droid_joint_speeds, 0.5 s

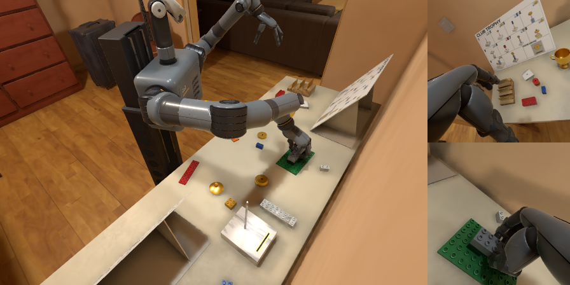R joints 98 43 -98 92 -118 72 -77, 592 -43 804, 6 0 -100, 91 -40 5, 25, tips 17 26 123, 25 68 124, 6 66 124, -14 43 56. L joints -20 73 62 130 89 -98 21, 380 453 1059, 0 0 -100, -100 0 0, 96, tips 17 13 122, 29 -106 123, 6 -107 125, -18 -107 121. Torso joints 519. Base. Camera 469 -741 1512, -24 67 -70, 96 28 -6

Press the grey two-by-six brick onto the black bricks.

[-0.02, -0.03, -0.01, -0.03, -0.02, -0.02, 0.01, 0.89, 0.000, 0.000, 0.000, 0.000, 0.000, 0.000, 0.000, 0.000, 0.000, 0.000, 0.000, 0.000, 0.00, 0.01, -0.01, -0.01, 0.00, 0.01, 0.00, 0.00, 0.000, 0.000, 0.000, 0.000, 0.000, 0.000, 0.000, 0.000, 0.000, 0.000, 0.002, 0.000, -0.001, 0.000, 0.000, 0.000]
